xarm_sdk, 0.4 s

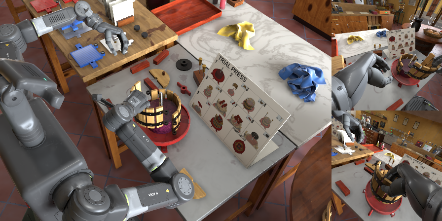R 375 121 249, 21 40 -89, 92 22 32, 8, tips 17 34 124, 22 59 126, 4 54 125, -12 51 121, -28 56 109. L 472 368 299, -20 -64 -74, -95 30 0, 20, tips 15 -29 125, 21 -64 125, 4 -64 126, -12 -64 122, -28 -67 110. Base. Camera -13 -579 1185, 39 50 -78, 79 -62 0
right.set_servo_cartesian([375.4, 121.5, 248.5, 160.3, -18.8, 109.7])
right.set_gripper_position(69)
right.move_thumb(16.6, 33.7, 124.3)
right.move_index(22.0, 59.4, 125.6)
right.move_middle(3.6, 53.6, 124.9)
right.move_ring(-12.0, 50.8, 121.4)
right.move_little(-27.5, 56.3, 109.3)
left.set_servo_cartesian([471.7, 367.7, 298.9, -179.7, -41.8, -107.9])
left.set_gripper_position(178)
left.move_thumb(15.4, -29.0, 124.7)
left.move_index(20.7, -63.9, 125.5)
left.move_middle(4.4, -64.3, 125.7)
left.move_ring(-12.3, -64.5, 121.6)
left.move_little(-27.6, -67.1, 109.6)
base.move(0.0, 0.0, 0.0)

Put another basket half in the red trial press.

right.set_servo_cartesian([376.1, 120.7, 188.5, 160.1, -19.0, 109.9])
right.set_gripper_position(0)
right.move_thumb(12.8, 60.8, 113.3)
right.move_index(20.4, 42.8, 118.7)
right.move_middle(4.6, 48.0, 121.9)
right.move_ring(-11.5, 47.7, 120.0)
right.move_little(-26.8, 53.2, 108.3)
left.set_servo_cartesian([471.5, 367.0, 299.9, -179.6, -41.8, -107.9])
left.set_gripper_position(179)
left.move_thumb(15.5, -28.4, 124.7)
left.move_middle(4.5, -64.0, 125.7)
left.move_ring(-12.3, -64.1, 121.6)
left.move_little(-27.6, -67.3, 109.6)
